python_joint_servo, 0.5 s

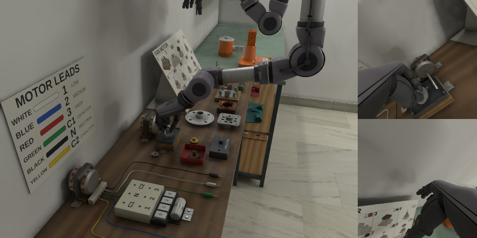R joints 8 -9 136 148 103 -157, 463 -203 391, 13 1 -99, 73 -67 9, 96, tips 15 -12 123, 26 105 124, 5 106 125, -16 106 122, -40 102 103. L joints -11 7 89 7 -37 -1, 416 315 63, 7 1 -100, -100 1 -7, 3, tips 15 -37 124, 21 -53 125, 5 -56 126, -12 -43 56, -28 -40 50. Torso joints 644. Base. Camera 126 1180 619, 24 -84 -49, -96 -28 0
right.servo_j([0.142, -0.157, 2.371, 2.577, 1.795, -2.736])
right.gripper.move(0.096)
right.move_thumb(0.015, -0.012, 0.123)
right.move_index(0.026, 0.105, 0.124)
right.move_middle(0.005, 0.106, 0.125)
right.move_ring(-0.016, 0.106, 0.122)
right.move_little(-0.040, 0.102, 0.103)
left.servo_j([-0.194, 0.115, 1.552, 0.117, -0.647, -0.011])
left.gripper.move(0.003)
left.move_thumb(0.015, -0.037, 0.124)
left.move_index(0.021, -0.053, 0.125)
left.move_middle(0.005, -0.056, 0.126)
left.move_ring(-0.012, -0.043, 0.056)
left.move_little(-0.028, -0.040, 0.050)
torso.move(0.644)
base.move(0.000, 0.000, 0.000)

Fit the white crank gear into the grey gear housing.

left.servo_j([-0.189, 0.113, 1.532, 0.118, -0.632, -0.015])
left.gripper.move(0.000)
left.move_thumb(0.015, -0.043, 0.122)
left.move_index(0.021, -0.052, 0.125)
left.move_middle(0.005, -0.050, 0.123)
left.move_little(-0.027, -0.039, 0.051)
